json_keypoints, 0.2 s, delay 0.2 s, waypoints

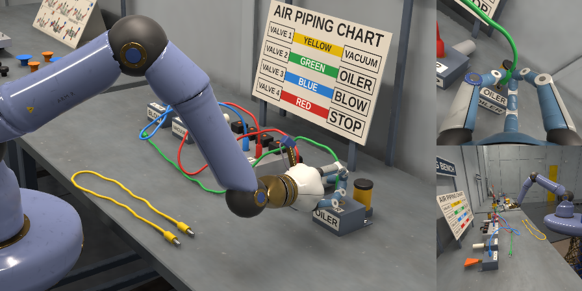R 732 36 99, 85 49 -19, 51 -86 6, 8, tips 0 -14 146, 10 7 144, -1 9 143. Base. Camera 273 -1147 714, 17 90 -40, 98 -18 1
{"arm": {"points": [630.3, -23.6, 122.4, 725.0, 47.6, 98.6, 739.3, 23.7, 100.2], "thumb": [0.0, -14.5, 145.8], "index": [10.1, 7.3, 143.9], "middle": [-0.6, 8.8, 142.7]}, "base": [0.0, 0.0, 0.000]}

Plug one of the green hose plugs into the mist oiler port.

{"arm": {"points": [635.5, -25.3, 115.8, 729.2, 49.2, 96.6, 746.0, 19.8, 94.8], "thumb": [0.0, 9.8, 131.6], "index": [-13.2, -7.8, 126.5], "middle": [16.6, -9.3, 125.5]}, "base": [0.1, -0.4, 0.000]}
